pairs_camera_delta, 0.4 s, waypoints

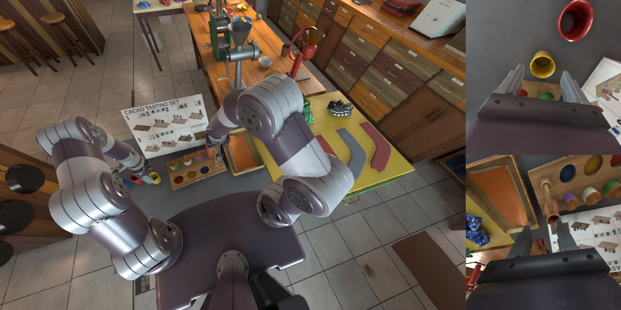R -74 -50 736, -11 19 98, -96 24 -15, 48. L -433 100 812, 0 48 88, -37 -81 45, 73. Base. Camera 845, 0 -49 -87

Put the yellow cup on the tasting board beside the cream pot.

R: position x=+47 y=-16 z=+5 rotation rx=-3.3 ry=+1.0 rz=-0.7 grip=+5 | L: position x=+0 y=+0 z=+0 rotation rx=+0.0 ry=+0.0 rz=+0.0
